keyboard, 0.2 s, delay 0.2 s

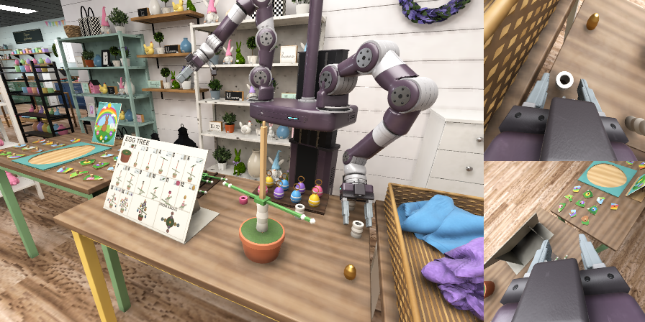R -282 44 1152, -71 66 -24, -33 0 94, 56. L 365 466 640, -14 72 -68, -98 0 20, 58. Base. Camera 1269, 0 36 93, 100 1 0

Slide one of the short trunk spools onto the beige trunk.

L> a1 f3 s3
